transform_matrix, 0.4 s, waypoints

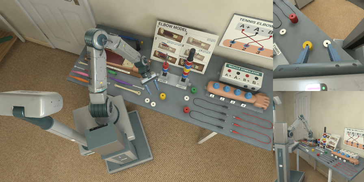R 125 -345 100, -69 -16 -71, -22 98 0, 52. Base. Camera -359 -167 1324, 39 -5 -92, -30 -95 -8
matrix: -0.690 -0.218 -0.691 0.125 -0.152 0.976 -0.156 -0.345 0.708 -0.003 -0.706 0.100; gripper: 0.052
base: 0.000 0.000 0.000

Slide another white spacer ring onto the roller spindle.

matrix: -0.696 -0.187 -0.693 0.067 -0.130 0.982 -0.134 -0.321 0.706 -0.003 -0.708 0.069
